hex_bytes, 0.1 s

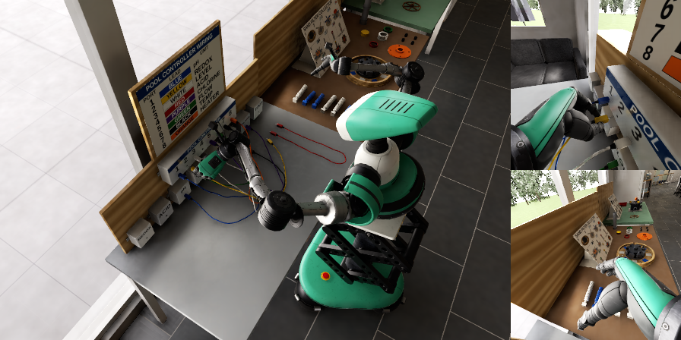R 288 1090 1437, -60 71 36, 52 0 85, 96, tips 15 -12 123, 21 106 124, 4 106 125, -13 107 122, -28 104 102. L -226 1142 879, -53 79 32, 51 0 86, 2, tips 15 -34 125, 16 -58 126, 7 -45 63, -10 -42 56, -22 -42 51. Base. Camera 1353, 0 79 61, 100 0 0

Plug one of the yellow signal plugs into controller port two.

80080080080080080000080080080080080080080080080080080080080080080080C80780D7F57E77F7FF9800800800800800800800800800800800800800800800800800800
